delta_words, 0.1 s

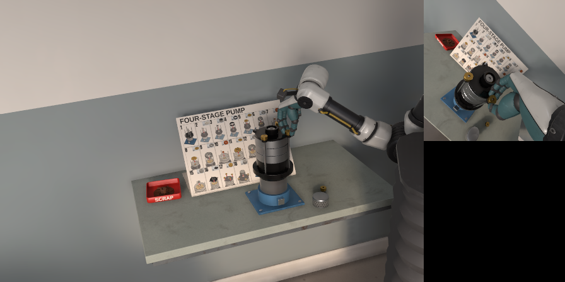R 197 602 1309, -1 100 0, -45 0 89, 12, tips 13 33 124, 24 61 125, 6 59 124, -10 41 57, -22 42 51. Base. Camera 880, -4 43 90, 100 9 0

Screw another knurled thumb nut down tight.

R left 2 up 2 near 1 cw 27 close 12t506523491i498489496m499492496r500501499l501499500 B500500500
